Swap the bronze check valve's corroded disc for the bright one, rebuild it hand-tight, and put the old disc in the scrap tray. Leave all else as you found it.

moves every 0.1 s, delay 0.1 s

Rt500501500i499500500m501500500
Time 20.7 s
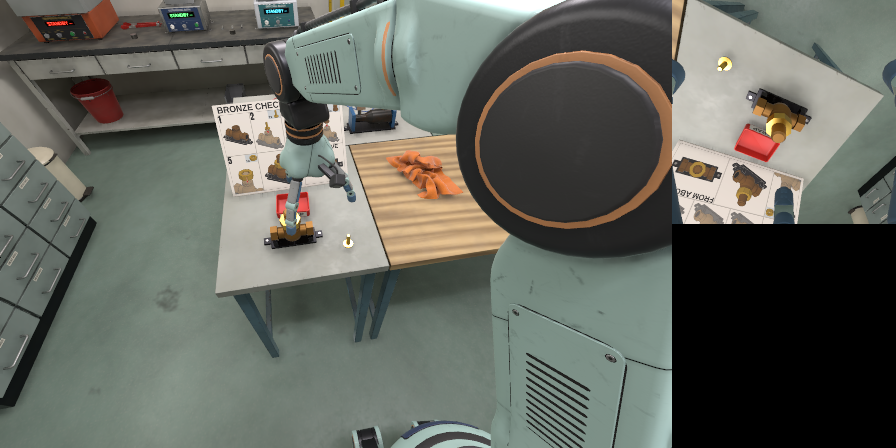C551 R488603351499600501401500489142t500418647i571541647m429541647e534518280

R498500504500514500500t500512500i490494500m510494500
R494500510499535499500
R488501519499548499500t500510499i491495499m509495499
R483502527500552500500t500507499i491495499m509495499
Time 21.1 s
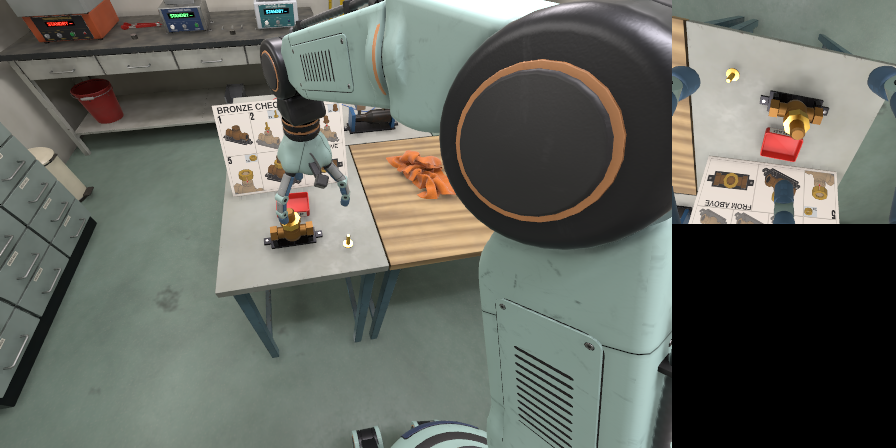C551 R487603354500600500403500523125t500429647i561535647m439535647e532519282

R480505532501552500500t500506500i491495500m509495500
R479508534501553500500t500505500i496497500m504497500
R479512534500552500500t500506500i496498500m504498500
R481517533500552500500t500500501i493496501m507496501
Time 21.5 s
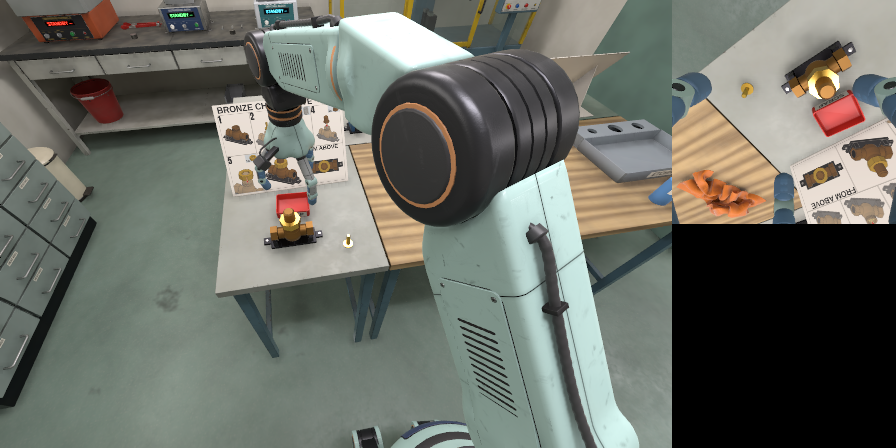C551 R477606369500600499457501590107t500438646i553530647m447530647e522533297

R483524530501553500500t500512501i477487498m523487498
R484529525501552499500t500503500i500500499m500500499
R487533521501553499500t500513499i490494499m510494499
R490537516501553500500t500496499i511507500m489507500
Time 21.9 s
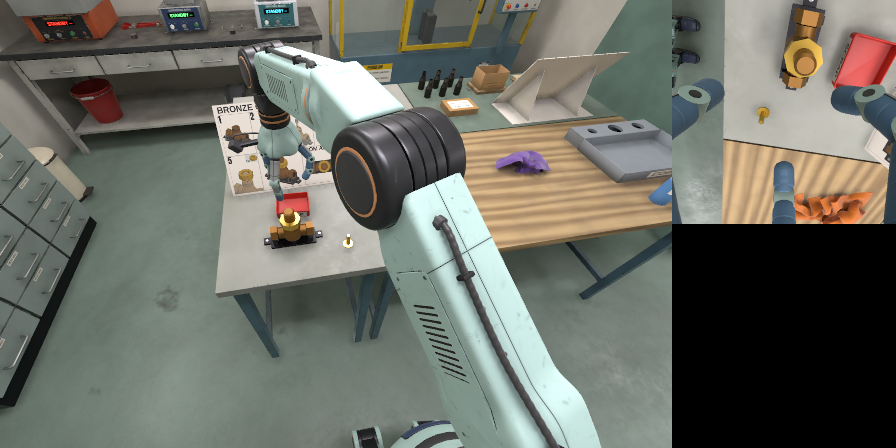C551 R470618381501600499535501594086t500445647i543525646m457525646e515550308

R493540512502553500500
R495541508502553500500
R497540505501552500500t500498500
R499539502501552500500
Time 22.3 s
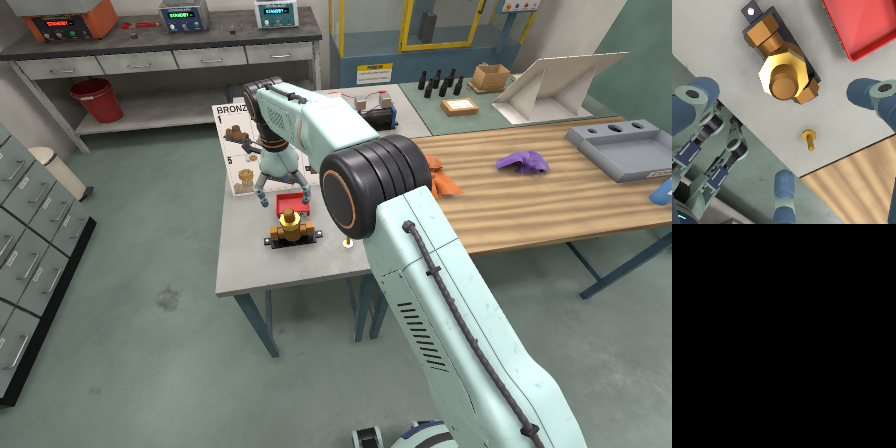C551 R467633384500600500587500549100t500441646i550529646m450529646e513558311

R500536501501553500500i501500500m499500500
R500529500500552500500
R500522500500553500500
R500516500501552499500
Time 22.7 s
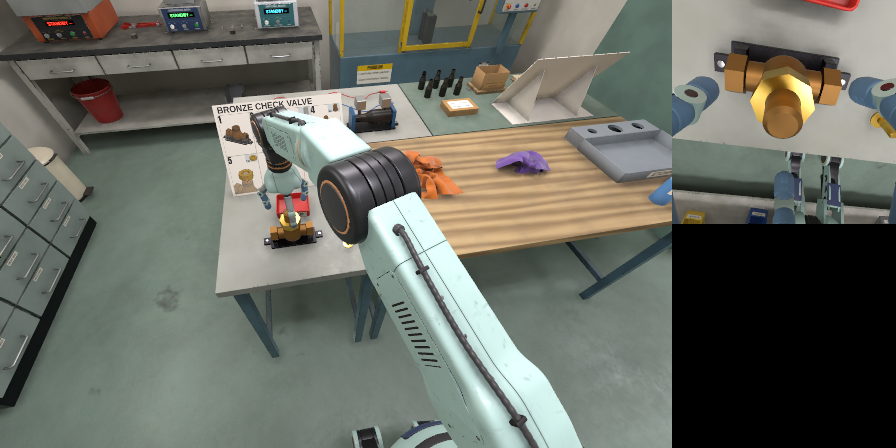C551 R467649385500600499593500462101t500441647i551529646m449529646e511565314

R500508500501538499500
R500503499500518500500
hold
hold
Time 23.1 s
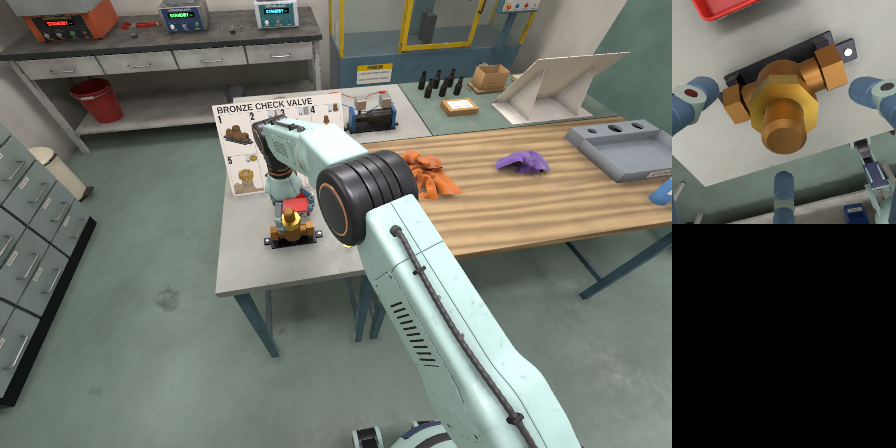C551 R467651385500600500574500432101t500441647i551529646m449529646e511565314

R500501500t500502500i498499500m502499500
R500507500t500512500i489494500m511494500
R500513500t500512500
R499515500t500509500i489494500m511494500
R499514500t500504500i490494500m510494500
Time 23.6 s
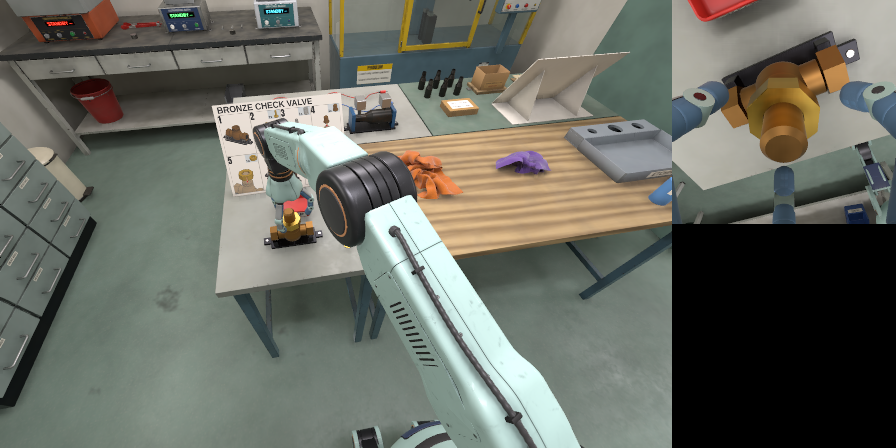C551 R467654385500600500574500433084t500450647i543525646m457525646e511566315

R500510500t500511500i490494500m510494500
R500506500t500511500i490494500m510494500
R500503500t500512500i490494500m510494500
Rt500511500i496497500m499500500
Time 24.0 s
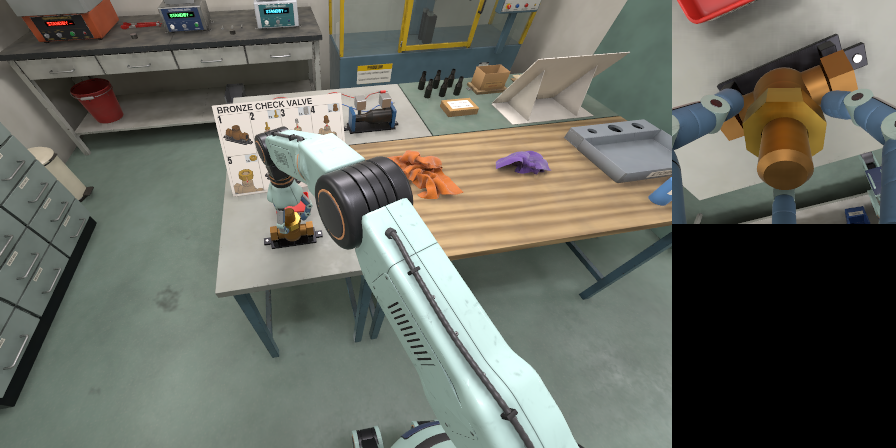C551 R467659385500600500574500433059t500461647i532519647m468519647e510569315

R500500500t500503499i495497498m505497498
Rt500514494i479488491m521488491
Rt500526488i466481481m536480481
Rt500531485i461478475m540477475
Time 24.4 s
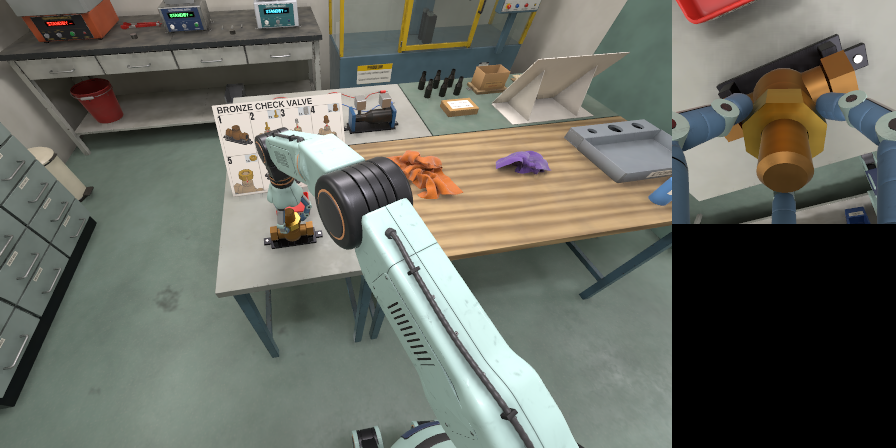C551 R467659385500600500574500433051t500467646i529516646m470517646e510569315

hold
R500499500500497500500
R500499499500494500500i462480476
R500499499500491500500t500529486
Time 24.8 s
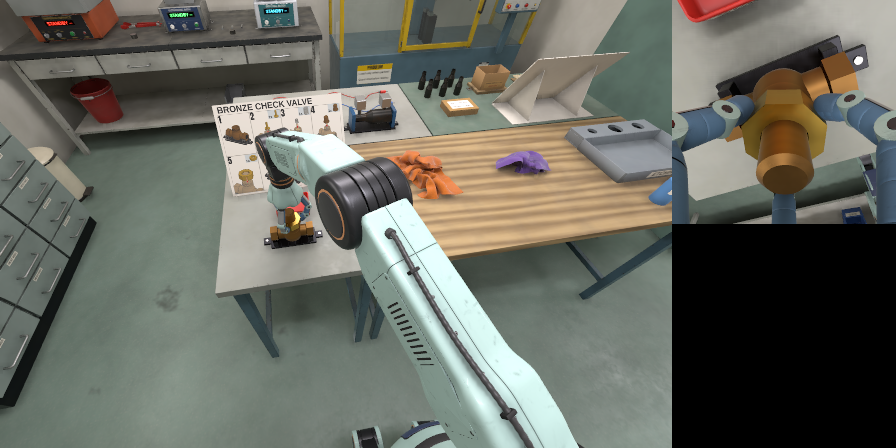C551 R467659385500600500576500435050t500468646i529516646m470517646e510569315

R500499499500487500500
R500499499500481500500
R500499499500474500500
R500499499500467501500
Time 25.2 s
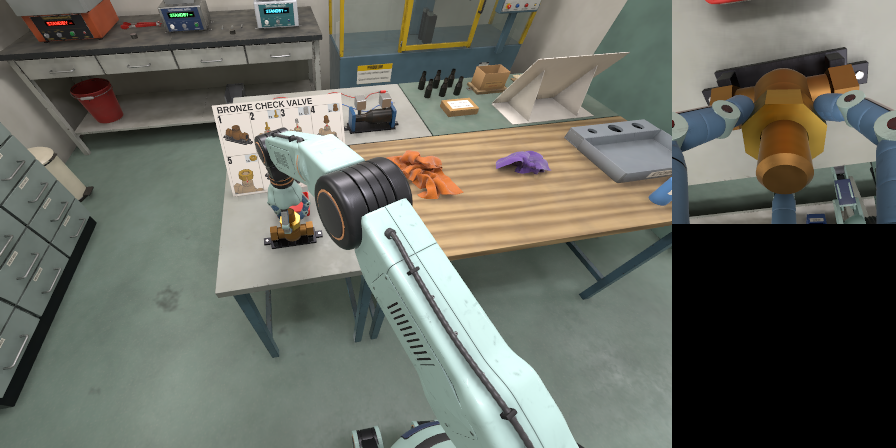C551 R467659385500600500592500460050t500467646i529516646m470517646e510569315

R501499499500461501500
R501499500500455500500i461481476
R501499500500449500500
R501499499500447501500
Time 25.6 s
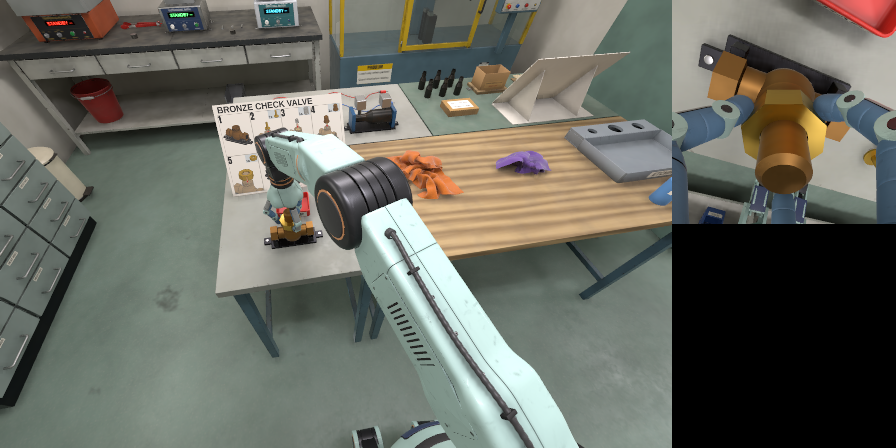C551 R467659385500600500599500515050t500467646i528516645m470517646e511569315

R501499500500447501500
R501499500499447500500
R501499500499448500500
R502499500500448501500
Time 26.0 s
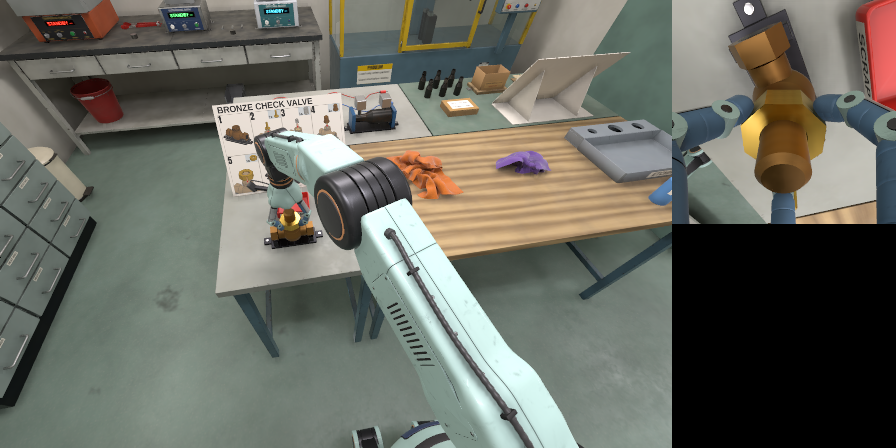C551 R467659385501600500551500586050t500467646i528516645m470516646e510569315

R502499500500448501500
R502499501499448500500i462482477m540479476
R502499501499448500500
R502499501499448501500
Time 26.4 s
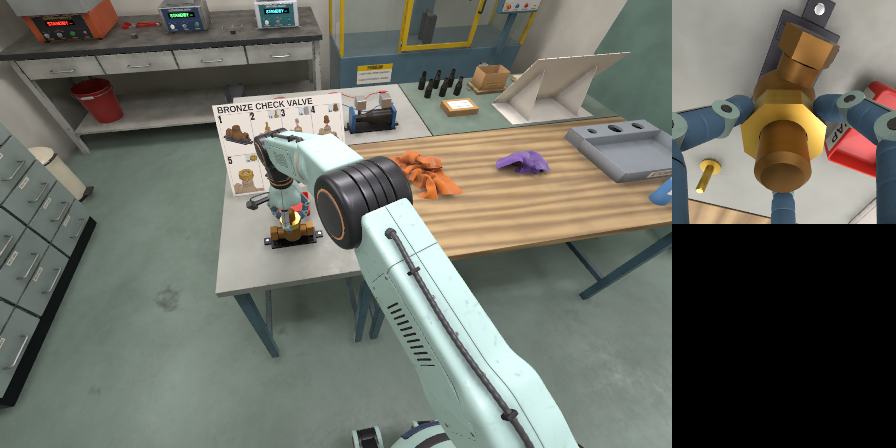C551 R467659384501600500485500599050t500467646i528516645m470516646e510568315

R501499502499447501500
R501499502499447500500
R501499502499448500500
R501498502499447500500
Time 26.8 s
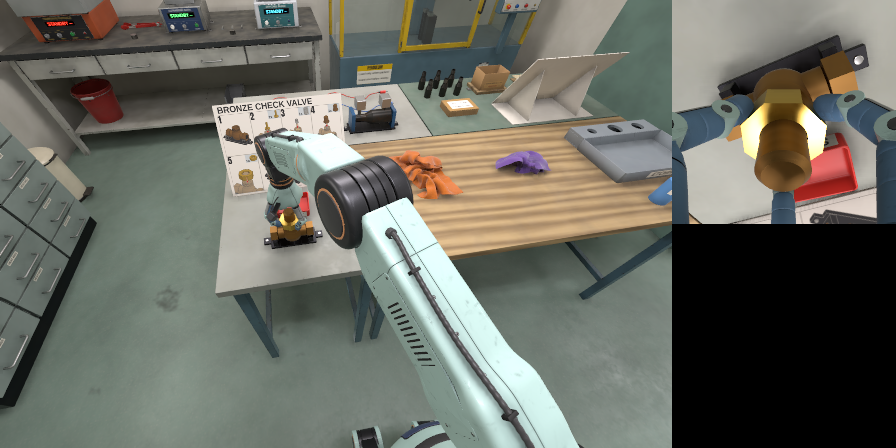C551 R467659384500600500414500552050t500467646i529516645m470517646e510568315

R501498502500447501500
R500498502500448501500
R500498502499448500500
R500498502499448500500
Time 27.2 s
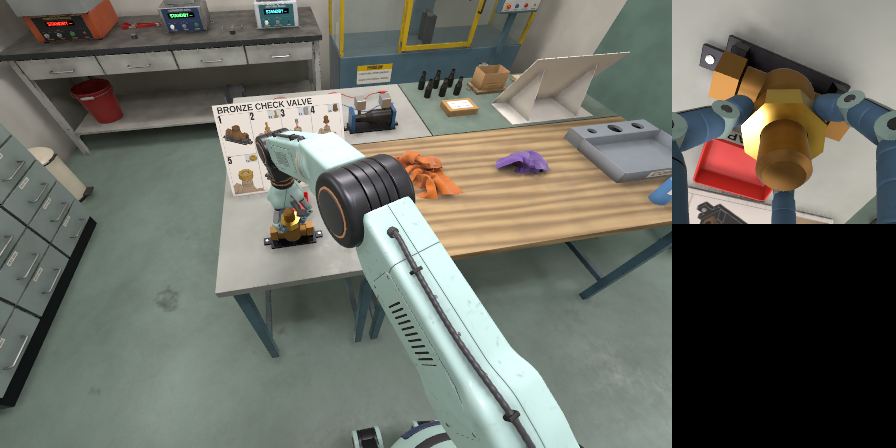C551 R467659384500600500403500475050t500467646i529516645m470517646e511568315

R499498502500448500500i460483477m540479476
R499497502500448500500
R499497501500448500500
R499497501500447500500
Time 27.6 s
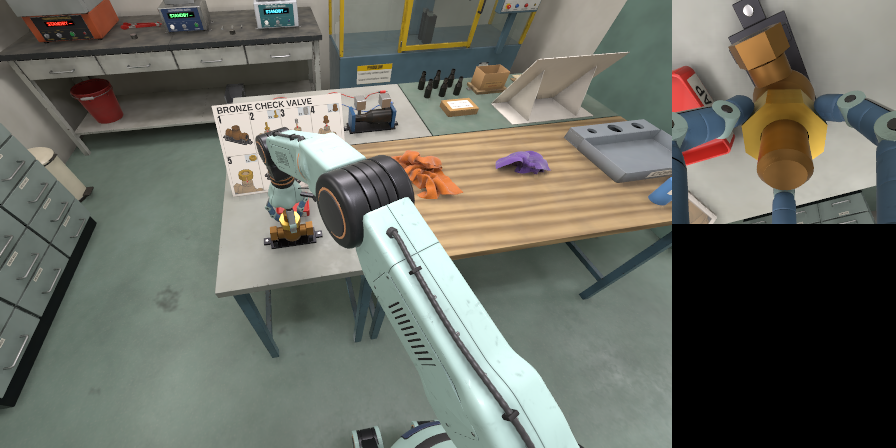C551 R467659384500600500448500414050t500468645i529516646m471517646e511568315

R499497501500447500500
R499497500500448500500
R499497500500451500500
R499497500500470500500
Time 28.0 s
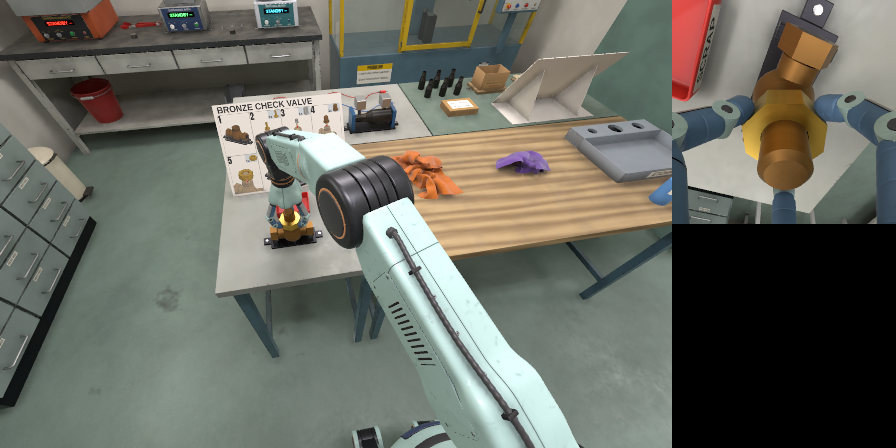C551 R467658385500600500515500401050t500468645i528516646m470517646e511568315

hold
R499497499501498500500
R499497499501500500500
hold
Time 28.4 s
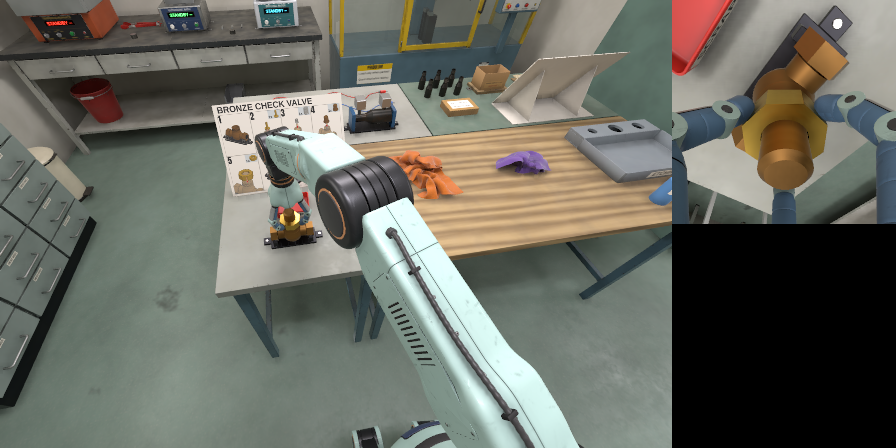C551 R467658385500600500532500405050t500468645i528516646m470517646e511568315

Rt500522491i469485484m532483484
R499497499500501500500t500508498i488495497m512494497
R499497499500502500500t500499500i501501500m499500500
R500498500500503500500t500497500i502502500m497501500
R500499500501505500500t500496500i503503500m496502500
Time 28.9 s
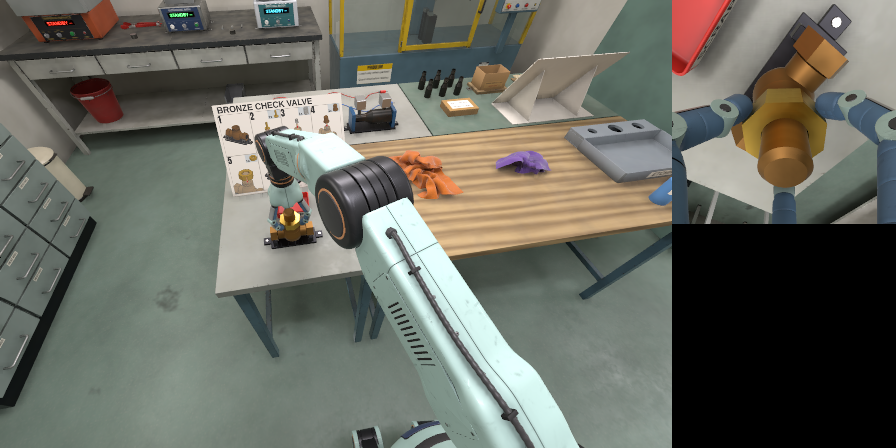C551 R467658385500600500530500405056t500465646i532517647m468518646e511568315

R500500500501514500500t500494500i505504500m495503500
R500500499500525500500i505504500
R500501500500537500500t500497501i503502500m498501500
R500501500500547499500
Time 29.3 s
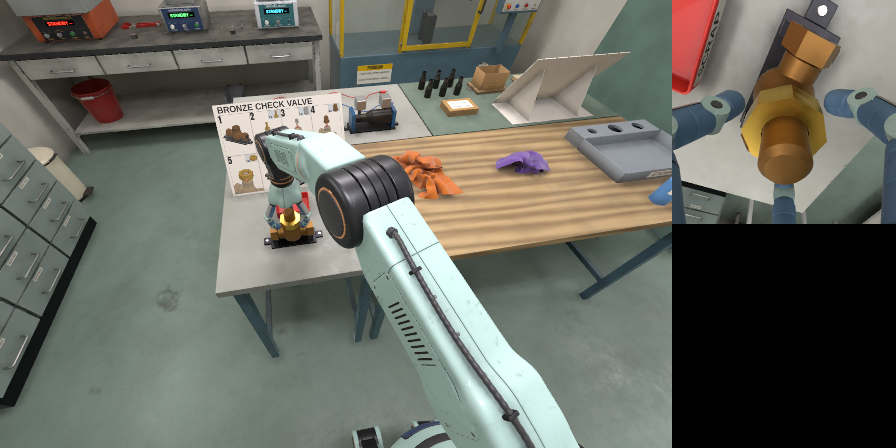C551 R467658385500600500495500400067t500459646i536521646m464521646e511568315

R500501500500552499500
R500500500500552500500
R500500500500552500500
R500500500500551499500t500499500
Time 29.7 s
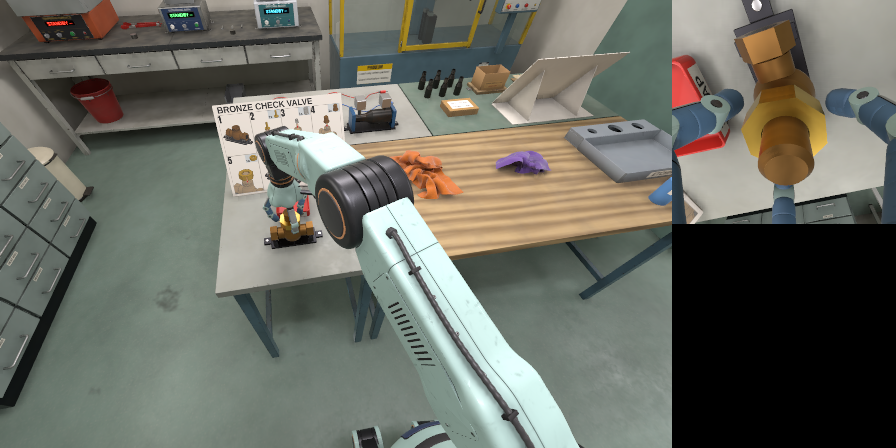C551 R467658385500600500426500433067t500459647i536521646m464521646e511568315

R500501500500552499500
R500500500501552500500
R500500500501552500500
R500500500500551500500
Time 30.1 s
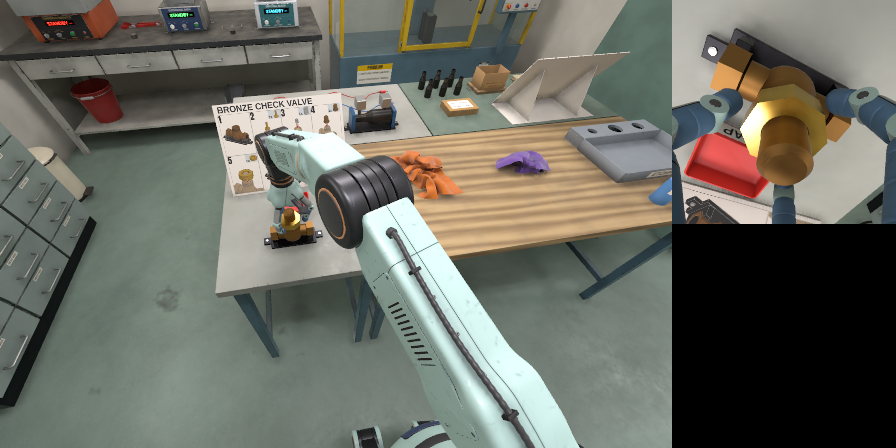C551 R467658385500600500400500506067t500458647i536521646m464521646e511568315

R500500500500551500500
R500500500500552499500
R500500500500553499500
R500500500500552500500
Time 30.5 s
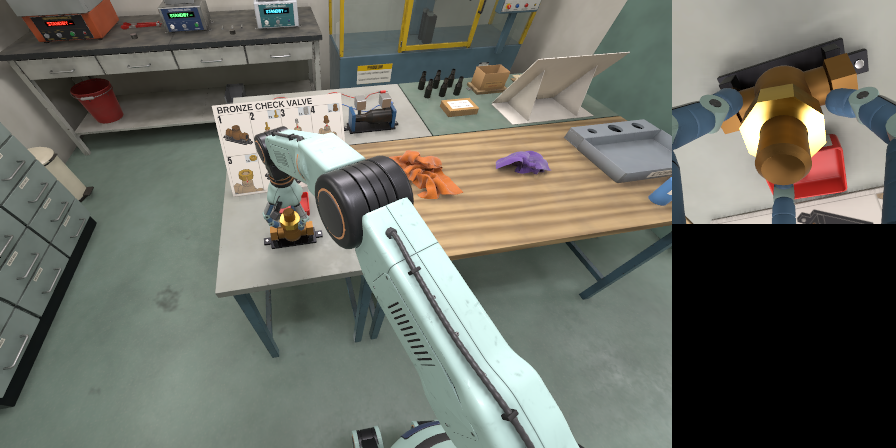C551 R467658385500600500426500567067t500458647i536521646m464521646e510568315

R500500500500552500500
R500500500500552500500
R500500500501552500500
R500499500501552499500
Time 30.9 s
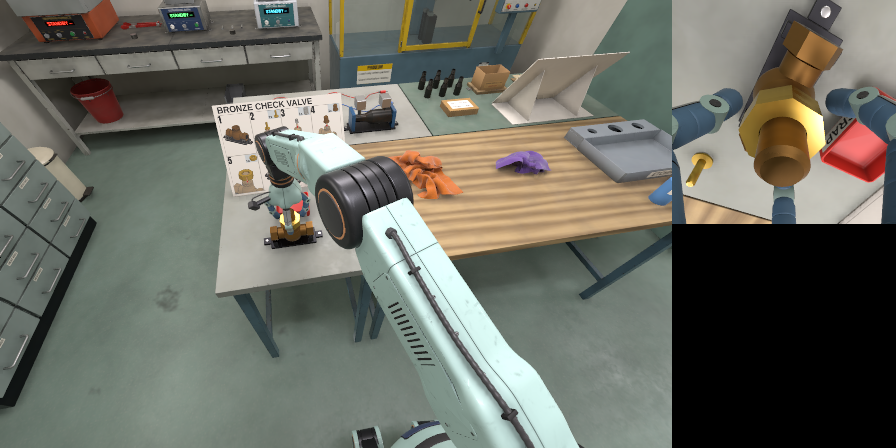C551 R467658385500600500496500600067t500458647i536521646m464521646e511568315

R500500500500552499500
R500500500500552500500
R500500500500552500500
R500500500500552500500
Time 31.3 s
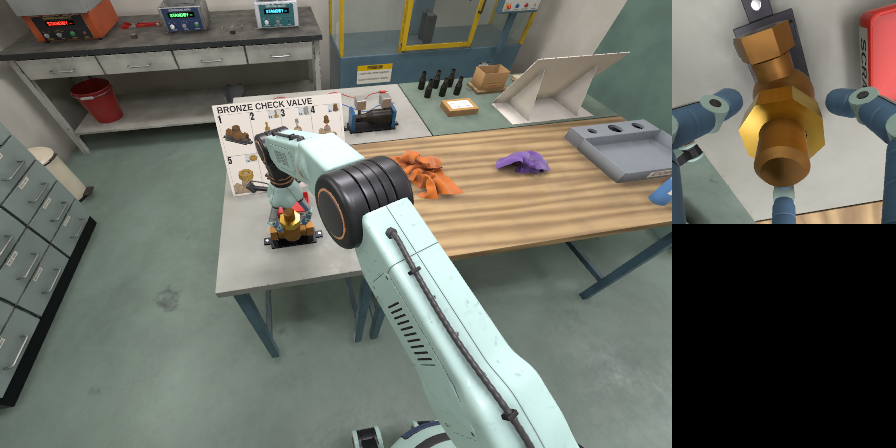C551 R467658385500600500568500574067t500458647i536521646m464521646e511568315

R500500500501552499500
R500500500501552499500
R500500500500553500500
R500500500500551500500
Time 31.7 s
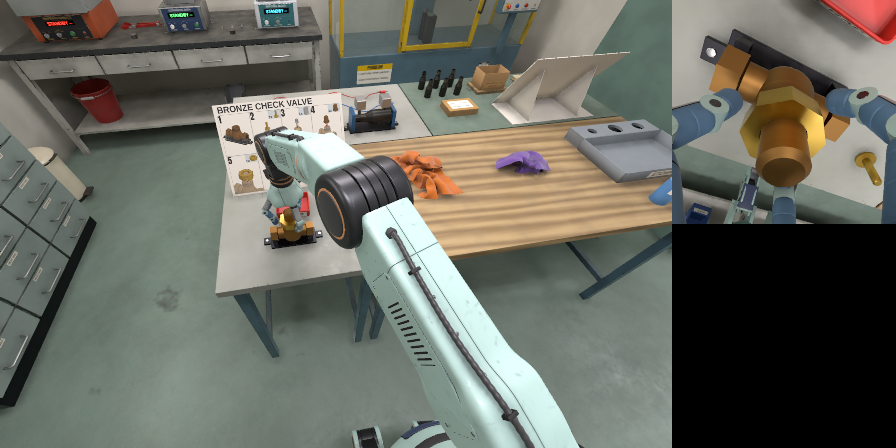C551 R467658385500600500600500503067t500458647i536521646m464521646e511568315

R500500500500551499500
R500500500500549499500
R500500500501530500500
R500500500501511500500
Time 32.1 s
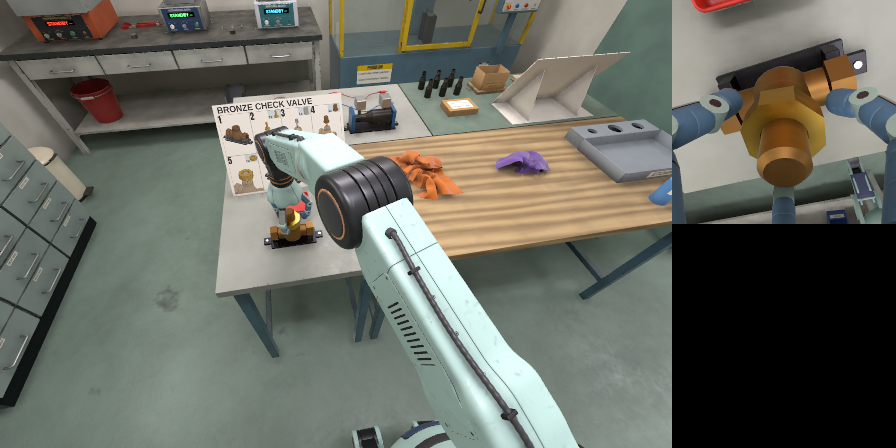C551 R467658385500600500577500436067t500458647i536521646m464521646e511568315

hold
R500500500
Rt500506500i495497500m505497500
R500500500500498500500t500512500i490494500m510494500
Rt500512500i490494500m510494500
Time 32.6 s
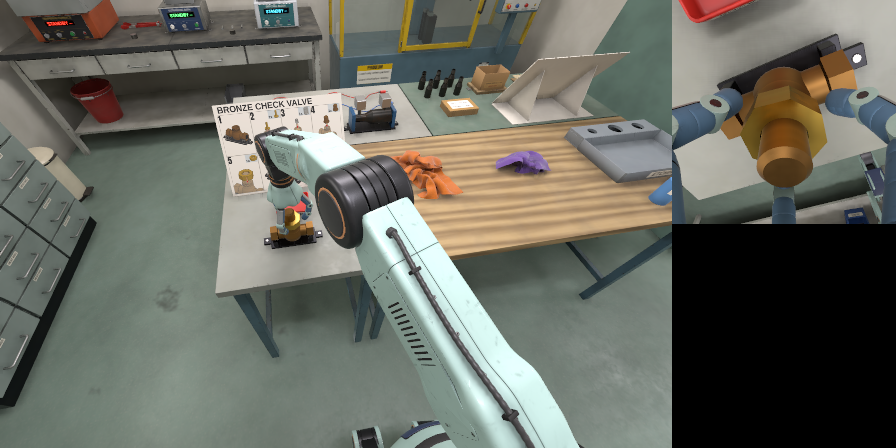C551 R467658385500600500575500433062t500461647i534520646m466519646e511568315

R500500500500498500500t500502499i497498499m503498499
R500500500500496500500t500512495i483490493m518490493
R500500500500490500500t500525489i469481483m533482483
R500500501500482500500t500531485i463478477m539478476
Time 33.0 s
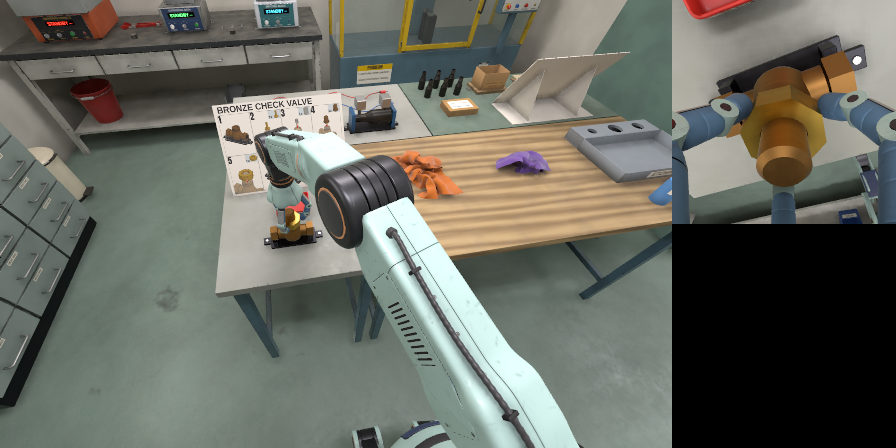C551 R467658385500600500577500436054t500466646i530518646m469517646e511568315

R500499501500468500500
R500499500499455501500m537478477
R500499500499448501500
R500499500500447500500
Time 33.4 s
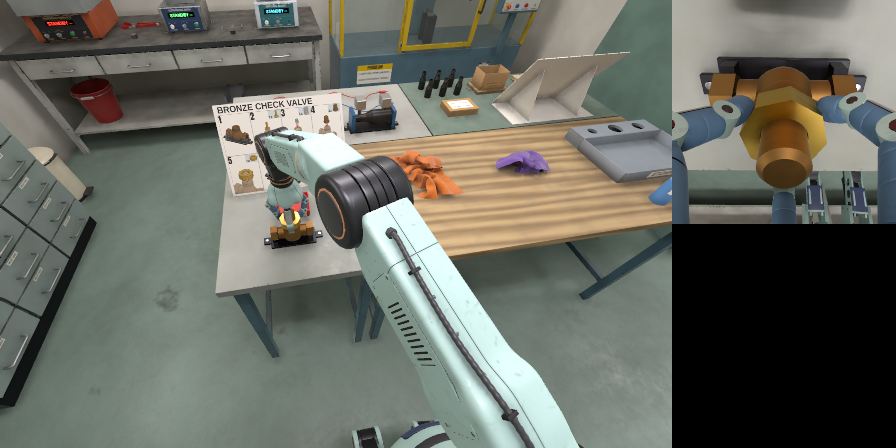C551 R467658385500600500597500478051t500468646i528518646m470517646e511568315

R500498500500447500500
R501498500500448501500
R501499500500447501500
R501499500500447500500i466477479m538479477
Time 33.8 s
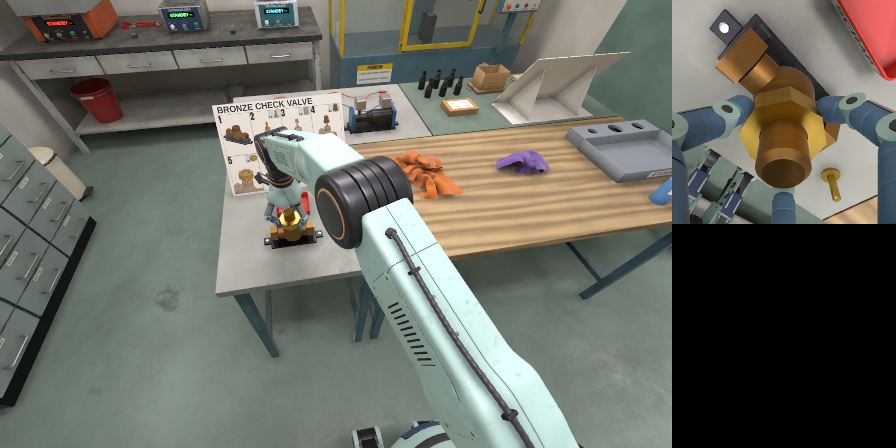C551 R467658385500600500578500562051t500467646i528518645m470517646e511568315

R500498500499447500500
R500498501499447500500
R501499501499447501500
R501499500499447501500
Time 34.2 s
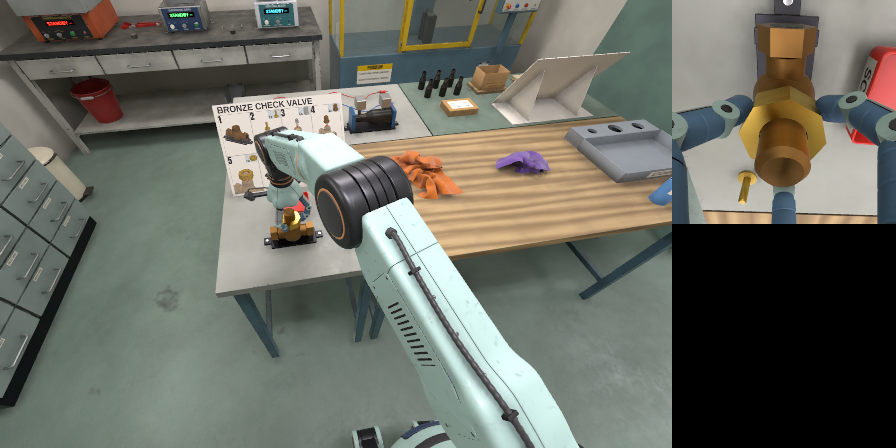C551 R467658385500600500509500600051t500467646i529517645m471517646e511568315

R500498500500448500500
R500498500500447500500
R500498501499447500500
R501498501499447500500m536478478
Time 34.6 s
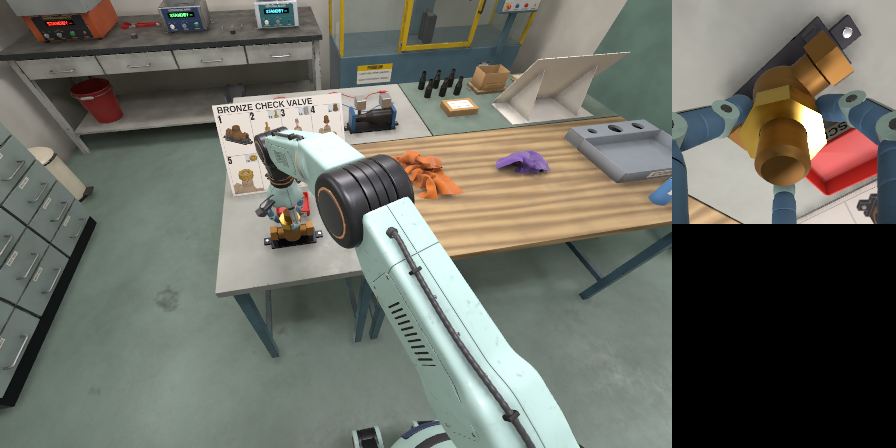C551 R467658385500600500436500576051t500467646i529517645m471517646e511568315

R501498501499447500500
R501498500500447500500
R501498500500448501500
R500498501499448500500
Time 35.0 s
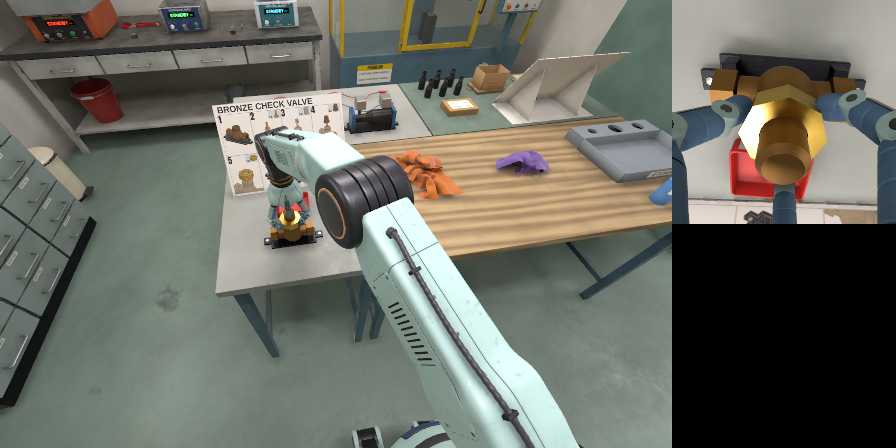C551 R467658385500600500401500517051t500467646i529516645m471517645e511567315

R500498501500447500500
R501497501500447500500
R501497501500448500500
R500497501500448500500
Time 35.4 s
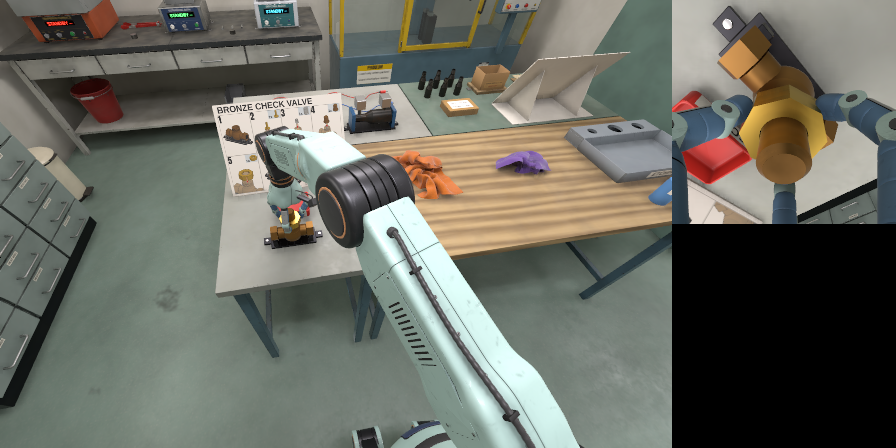C551 R467658385500600500419500441051t500467646i529517646m471517646e511568315

R500497501500448500500
R500497501500447500500
R500497501500447500500i464478478m535477478
R500497501500451501500
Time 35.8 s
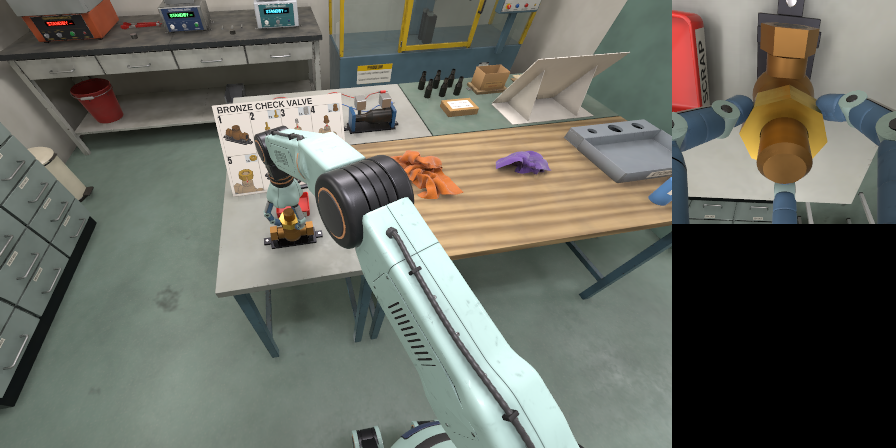C551 R467658384500600500486500401051t500467645i529517646m471517646e511568315

R500497501500469501500
hold
hold
R500497501500500500500
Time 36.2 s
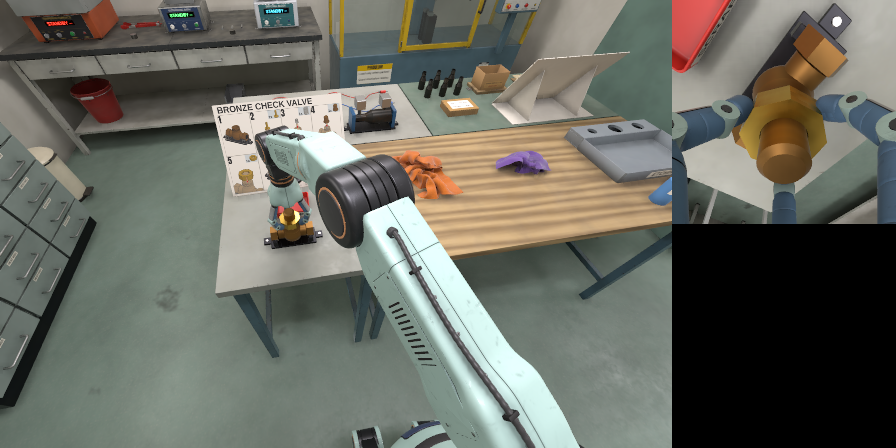C551 R467658384500600500533500406051t500467645i529517646m471517646e511568315

hold
hold
R500497501501501500500t500523491i472482485m528481485
R500497501501502500500t500508498i490493497m510493497
R500497501500503500500t500499500i501500500m499500500
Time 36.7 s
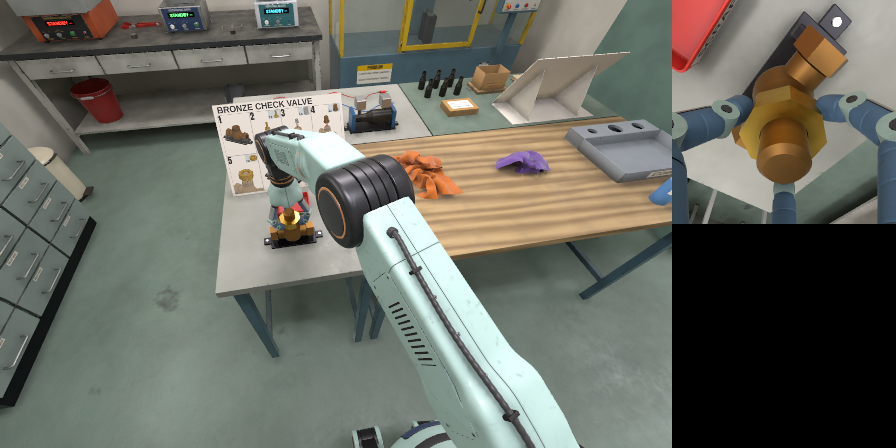C551 R467658384500600500532500405051t500467646i529517646m471517646e511567315

R500498501500505500500t500497500i502502500m498501500
R500499501500514500500t500495500i504502500m496502500
R500500500500525500500t500494500i505502500m496501500
R500501500500538499500m496501500
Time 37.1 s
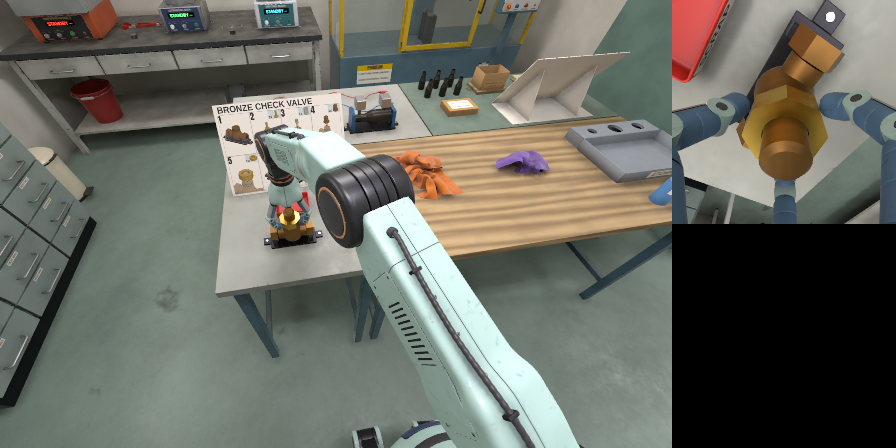C551 R467657385500600500517500402060t500463646i532519646m467520646e511568315

R500501500500549499500
R500501499500553500500m499500500
R500501499501554500500
R500500500500554499500t500499501
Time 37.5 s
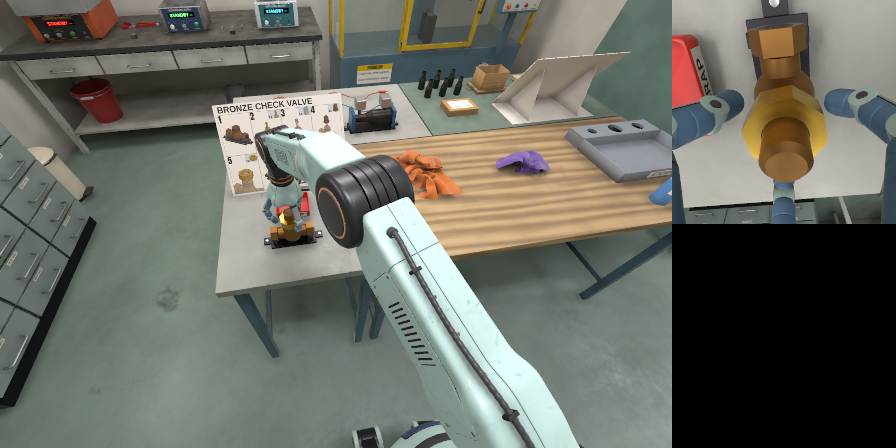C551 R467658385500600500439500421066t500459646i536520646m464521646e511567315

R500500500500554499500
R500500500500554500500
R500500500500554500500
R500500500500554499500
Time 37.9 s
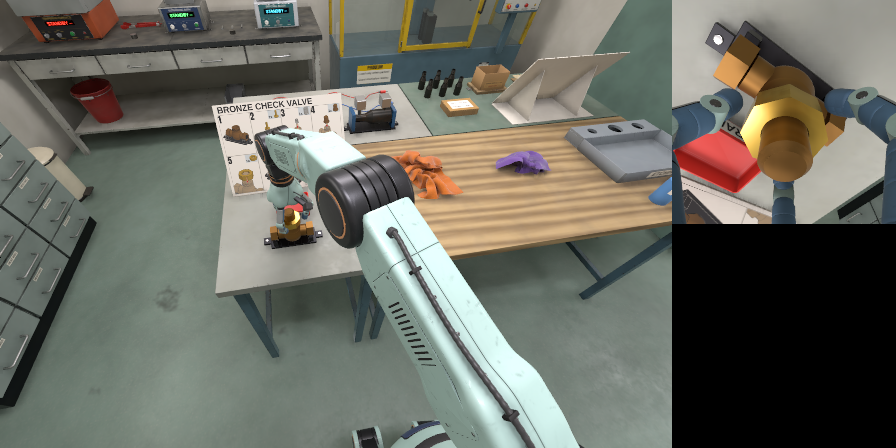C551 R467657385500600500400500491067t500458647i536521646m464521646e511568315

R500500500500553499500
R500500500501554500500
R500500500501554500500
R500500500500554500500
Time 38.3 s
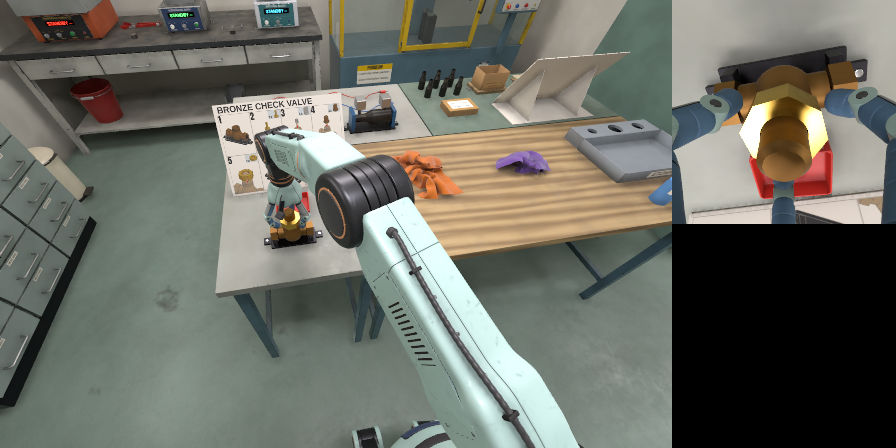C551 R467658385500600500419500558067t500458647i536520646m464521646e511568315

R500500500500553500500
R500500500500553499500
R500499500500554499500
R500500500500554500500
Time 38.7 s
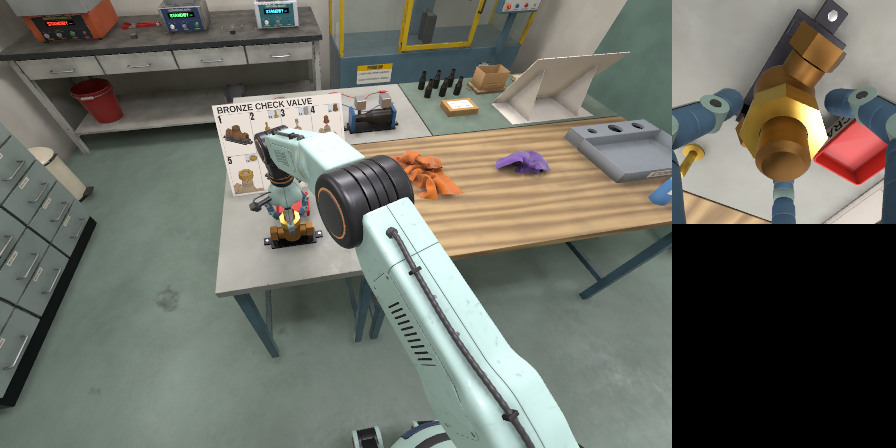C551 R467658385500600500487500599067t500458647i536520646m464521646e511568315

R500500500501553500500
R500500500501554499500
R500500500500554500500
R500500500500553500500
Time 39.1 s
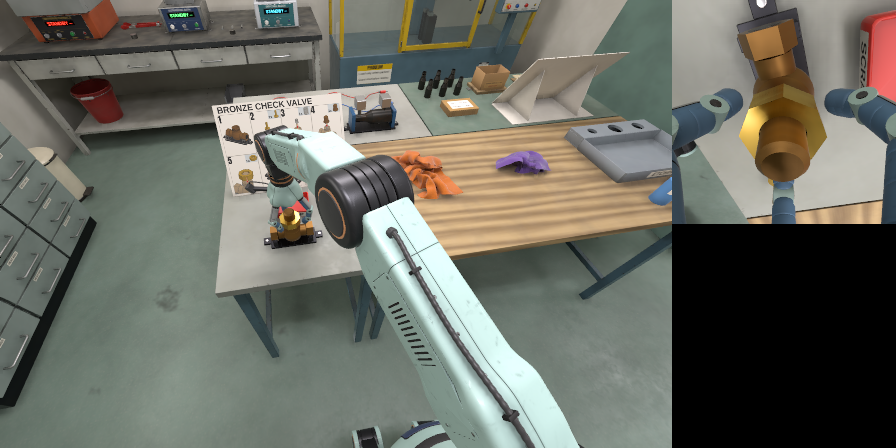C551 R467658385500600500571500570067t500458647i536520646m464521646e511568315

R500500501500549500500
R500500500500531500500
R500500500
hold
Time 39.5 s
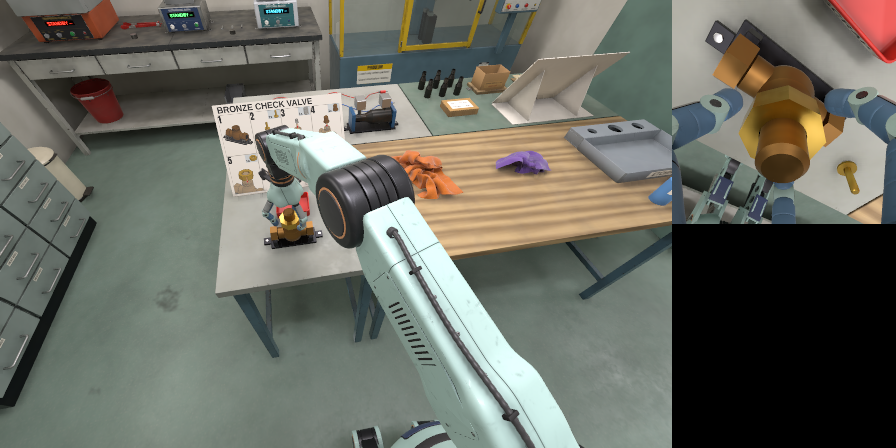C551 R467658385500600500595501530067t500458647i536520646m464521646e511568315

hold
Rt500506500i495497501m505498501
R500500500500498500500t500512500i490494501m510494501
R500500500500497500500t500512500i490494500m510494500
R500500500500497500500t500504499i495497499m505497499
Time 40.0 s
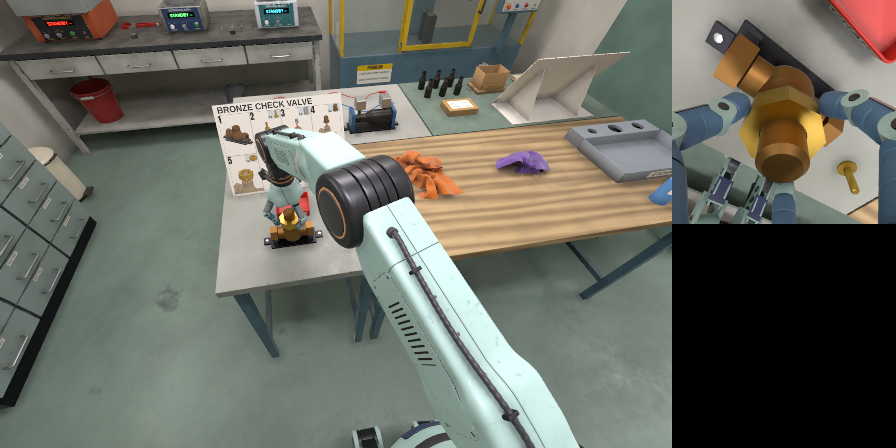C551 R467657385500600500595501532054t500466647i530518647m469518648e511568315

R500500500500491500500t500515494i481489491m520489491
R500500500500482500500t500527487i467480481m534481480
R500500500500467500500t500533484i462477475m540477474
R500499500500453500500m539478475
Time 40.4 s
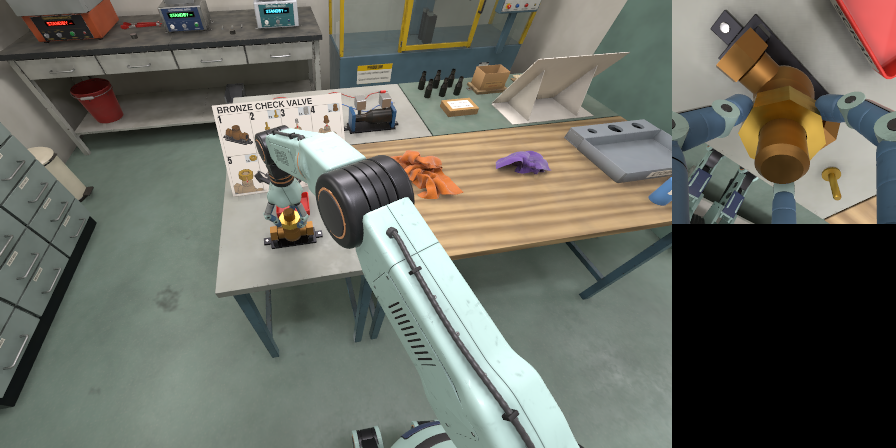C551 R467658385500600500586500551051t500467646i528517646m471517646e511568315

R500499500500447500500m538477476
R501499500500446501500
R501498500500445501500
R501498500500444500500
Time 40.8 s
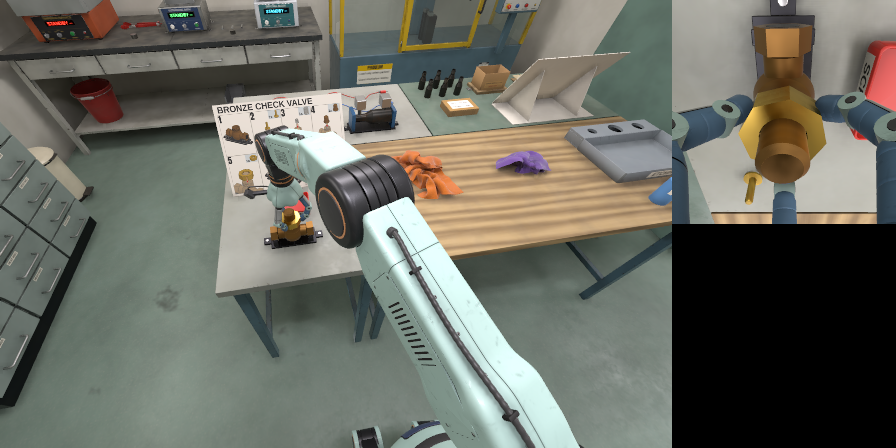C551 R467658385500600500524500597051t500467646i528517646m471517646e511568315

R501499500500445500500
R501499500499446500500
R501498501499445500500
R501498501500445501500
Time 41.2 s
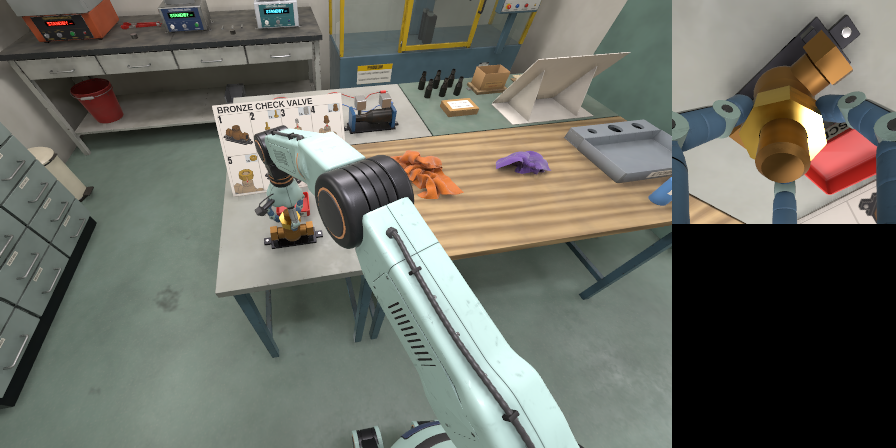C551 R467657384500600500436500577051t500467646i529517646m471518646e511568315

R501498500500445501500
R501498501500445500500
R500498501499445500500
R500498501499446501500
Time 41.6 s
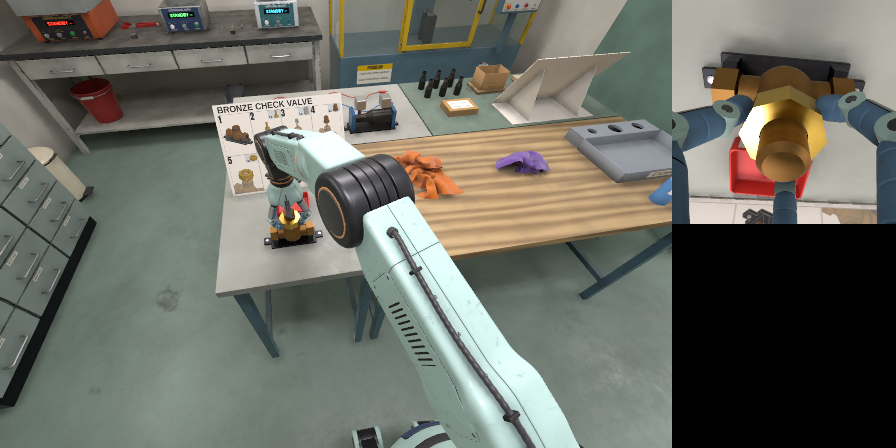C551 R467657384500600500401500515051t500467646i529517646m471518646e511567315

R501498501500446501500
R501497501500445500500
R500497501500445500500t500531485i463476476m537475476
R500497501499445500500
